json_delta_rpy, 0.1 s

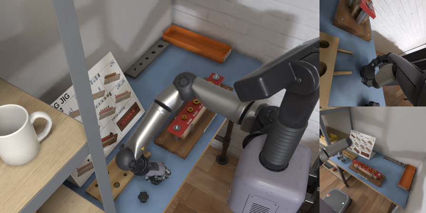R 380 -58 30, 0 0 -100, -79 -62 0, 37, tips 12 15 104, 20 64 105, 5 64 105, -8 35 48. Base. Camera 124 531 1113, 26 -62 -74, -92 -39 0

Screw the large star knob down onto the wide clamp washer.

{"arm": {"position": {"x": 0.4, "y": -2.0, "z": 12.1}, "grip": 0.27}}
